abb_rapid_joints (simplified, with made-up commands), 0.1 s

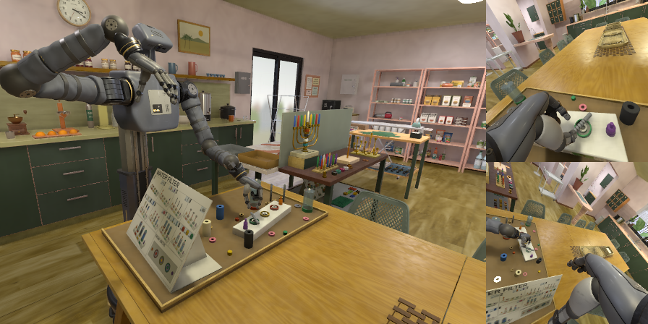R joints 103 76 -68 117 100 -83 14, 446 -297 1324, 0 0 -100, 87 50 0, 96, tips 15 -12 123, 21 106 124, 4 106 125, -13 107 122, -28 104 102. L joints 23 7 -36 78 -10 -56 74, 618 59 871, 23 -32 -92, -90 -43 -7, 11, tips 15 -29 125, 15 -65 126, 6 -43 74, -10 -40 67, -22 -39 60. Torso joints 838. Base. Camera 1123 -863 1361, -50 82 -27, 85 53 3
T_ROB_R: MoveAbsJ [102.8,76.3,-68.4,116.6,100.0,-82.9,13.9], v10, fine, tool0;
T_ROB_R: g_MoveTo 96.0;
T_ROB_R: Set_thumb [15.0,-12.0,123.1];
T_ROB_R: Set_index [21.1,105.6,124.2];
T_ROB_R: Set_middle [4.0,106.3,125.3];
T_ROB_R: Set_ring [-12.5,106.7,121.6];
T_ROB_R: Set_little [-28.1,104.4,102.2];
T_ROB_L: MoveAbsJ [22.6,7.1,-36.2,78.2,-10.4,-55.6,74.2], v10, fine, tool0;
T_ROB_L: g_MoveTo 10.9;
T_ROB_L: Set_thumb [15.1,-28.5,124.6];
T_ROB_L: Set_index [15.4,-65.5,125.7];
T_ROB_L: Set_middle [6.2,-43.3,74.3];
T_ROB_L: Set_ring [-9.9,-40.2,66.6];
T_ROB_L: Set_little [-21.6,-39.0,60.0];
Set_torso [837.6];
Set_base [0.0,0.0,0.0];

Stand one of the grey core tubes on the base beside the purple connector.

T_ROB_R: MoveAbsJ [102.6,76.4,-68.4,116.8,100.0,-82.7,13.9], v10, fine, tool0;
T_ROB_L: MoveAbsJ [21.7,6.9,-37.7,78.3,-15.7,-57.8,86.8], v60, fine, tool0;
T_ROB_L: g_MoveTo 11.0;
T_ROB_L: Set_thumb [15.3,-28.2,124.7];
T_ROB_L: Set_index [15.5,-65.8,125.4];
T_ROB_L: Set_middle [6.1,-43.3,74.5];
T_ROB_L: Set_ring [-9.9,-40.2,66.7];
T_ROB_L: Set_little [-21.4,-39.0,60.1];
Set_torso [839.0];
